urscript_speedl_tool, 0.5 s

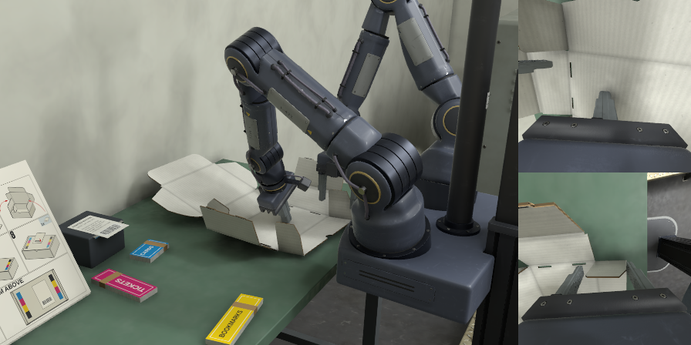R 210 648 1569, -1 100 1, 82 1 -57, 79. L 77 688 1543, 26 89 38, -50 46 -73, 0. Base. Camera 1483, 0 34 94, 100 -1 0

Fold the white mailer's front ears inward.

speedl(in_tool([-0.001, -0.045, -0.045, 0.14, -0.01, 0.00]), a=5) # right
rq_move(74) # right
speedl(in_tool([0.001, 0.000, -0.001, 0.00, 0.00, 0.00]), a=5) # left
rq_move(254) # left
set_base([0.000, 0.000, 0.000])
